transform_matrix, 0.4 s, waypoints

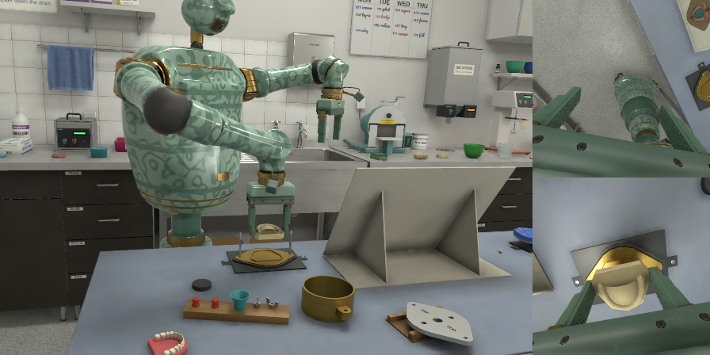R 398 -146 93, 0 0 -100, -71 -71 0, 75. L 384 240 296, 0 0 -100, 0 -100 0, 110. Base. Camera 910 -1039 443, -50 84 -20, 86 51 4
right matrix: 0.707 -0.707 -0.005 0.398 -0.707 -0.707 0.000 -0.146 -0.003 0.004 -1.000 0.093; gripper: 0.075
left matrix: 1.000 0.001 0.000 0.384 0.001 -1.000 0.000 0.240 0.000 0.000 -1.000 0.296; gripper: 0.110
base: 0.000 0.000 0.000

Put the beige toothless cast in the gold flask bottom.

right matrix: 0.707 -0.708 -0.001 0.396 -0.708 -0.707 0.001 -0.146 -0.002 0.000 -1.000 0.055; gripper: 0.067
left matrix: 1.000 0.001 0.000 0.383 0.001 -1.000 0.000 0.240 0.000 0.000 -1.000 0.296
